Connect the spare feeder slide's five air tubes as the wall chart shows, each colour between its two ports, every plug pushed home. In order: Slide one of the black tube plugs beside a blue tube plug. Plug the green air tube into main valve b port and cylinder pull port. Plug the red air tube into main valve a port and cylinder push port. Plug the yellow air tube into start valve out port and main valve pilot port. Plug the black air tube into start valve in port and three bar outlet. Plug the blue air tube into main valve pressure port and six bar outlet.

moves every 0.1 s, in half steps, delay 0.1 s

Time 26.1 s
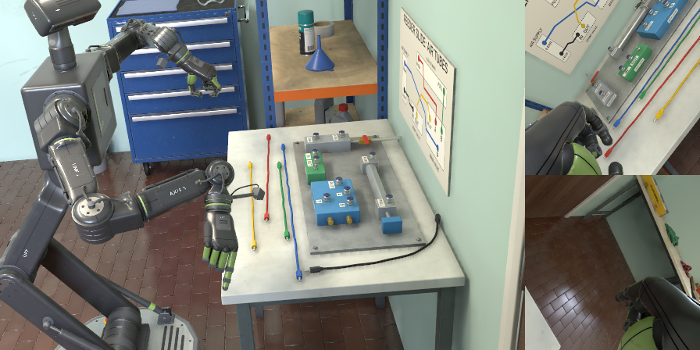C527 R455726568469594486534497406071t515488623i515604624m507544574r490540566l478539559e393686571 L440689757504598517403500523011t517472606i517435608m506456574r490460566l479461560e381652824

B491496500
hold
hold
hold
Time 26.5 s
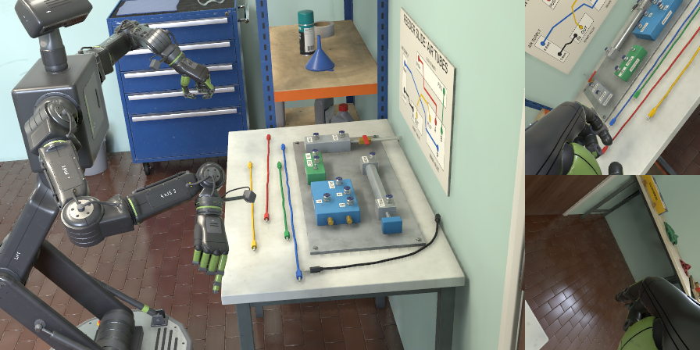C527 R452727567469594486534497406071t515488623i515604624m507544574r490540566l478539559e388686569 L437689756504598517403500523011t517472606i517435608m506456574r490460566l479461560e376652821

hold
hold
hold
R510500518504490498500t500505501i500498501 L514512496498498501500
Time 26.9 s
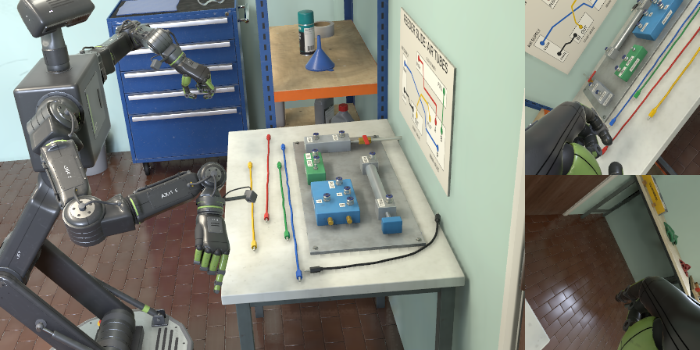C527 R452727567469594486534497406071t515488623i515604624m507544574r490540566l478539559e388686568 L437689756504598517403500523011t517472606i517435608m506456574r490460566l479461560e376652821

R524504540505480498500t501516501i500488501 L531526491496496502500
R536506563510468498500t500515500 L546540486496494502500
R544508577512460497500t500512495i500489495 L560552483495492502500
R549510588514454496500t500510489i500489488 L569562479493490503500
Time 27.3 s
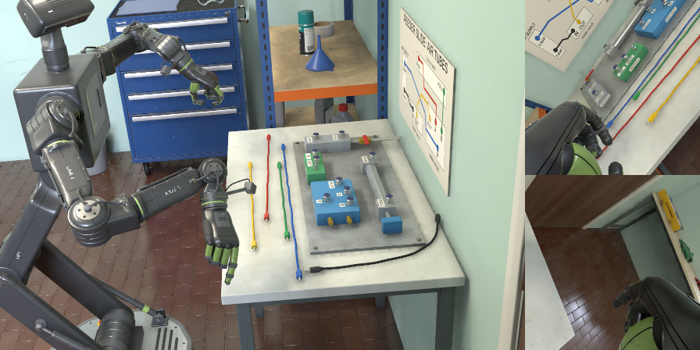C527 R459728577473595486550501414050t515503624i515592625m507544574r490540566l478539559e390687570 L445696753502599515402499520011t517472606i517435608m506456574r490460566l479461560e382653819

R552512593515450495500t501511484i501488483 L574566474493488503500
R552510595517450495500t501511488i501490488 L576568473493488503500
R552510595516450493500t501512493i501490494 L577568475495490502500e562526462
R552510593516450493500t501510498i501490499 L577568475495490502500e559528459
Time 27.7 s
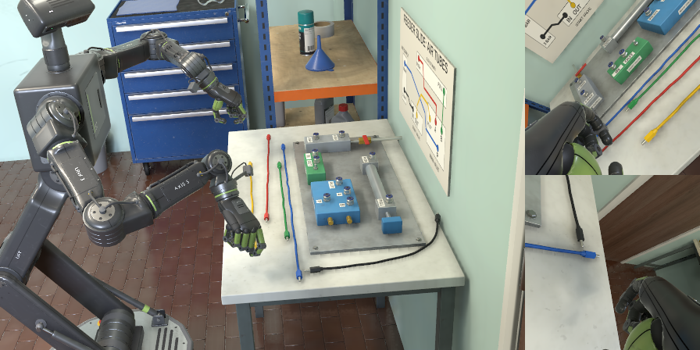C527 R471731597481597488578508438028t516517608i516576608m507544574r490540566l478539559e396691576 L461711747497599510401496512011t517472606i517435608m506456574r490460566l479461560e396659813

R553512592517450495500t500504499i500499499 L578568475492488501500e558532453
R553510592517450495500t500501499i500499499m500500499r500500498l501500499 L577566475492488501500
R550510589515452495500t500504500i500496500m500500501r500499500l501500500 L573562477495490502500
R546508580515456495500t500497500i501496500m499500500r500499500e529504531 L563556479495490502500
